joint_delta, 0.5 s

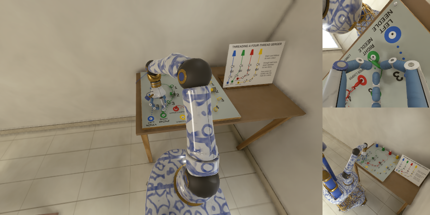R joints 0 37 21 87 -12 85 4, 456 92 813, -42 -14 -89, 84 30 -45, 21, tips 0 -19 132, 16 9 133, -16 9 133. Torso joints 367. Base. Head -6 51. Camera 15 142 1385, 62 -7 -78, -11 -99 0

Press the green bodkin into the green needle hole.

R505495502523486484477500i501500500m500500500 B500500500 E501500
